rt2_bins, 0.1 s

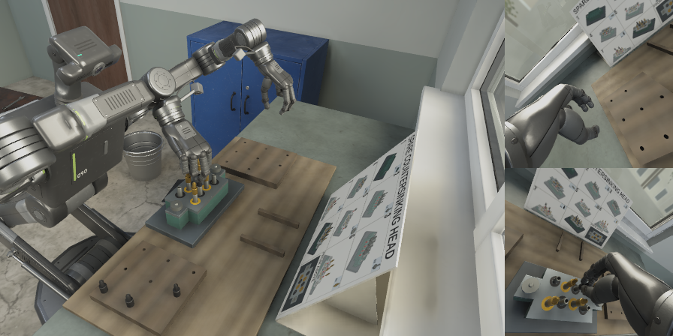R 514 -16 131, 6 -2 -100, 95 -30 6, 0, tips 16 38 124, 23 52 125, 6 52 123, -10 40 64, -21 39 58. L 563 346 164, 0 0 -100, -100 4 0, 37, tips 15 -21 124, 24 -72 125, 6 -73 125, -10 -40 66, -21 -39 60. Base. Camera 875 -550 633, -31 74 -60, 91 42 5

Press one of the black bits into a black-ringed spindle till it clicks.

0 128 128 128 128 128 128 255 128 128 128 128 127 128 128 128 128 128 128 127 128 128 127 128 128 128 128 128 128 159 128 128 128 128 128 128 128 128 128 128 128 128 128 128 128 128 128 128
